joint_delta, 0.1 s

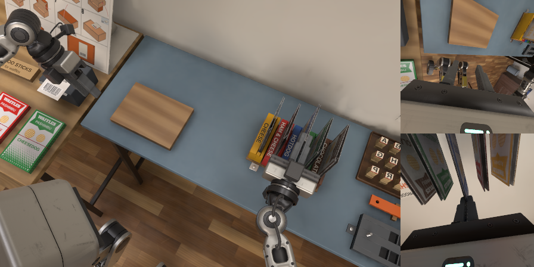R joints 91 58 -93 106 -6 -36 -84, 637 -221 207, 98 21 3, -21 98 0, 4. L joints 97 70 -68 99 119 -95 50, 417 279 181, 10 -49 -87, 19 -85 50, 40. Torso joints 194. Base. Camera 254 -224 906, 32 26 -91, 63 -77 0

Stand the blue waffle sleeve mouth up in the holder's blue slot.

R462499510497453499527496 B500500500
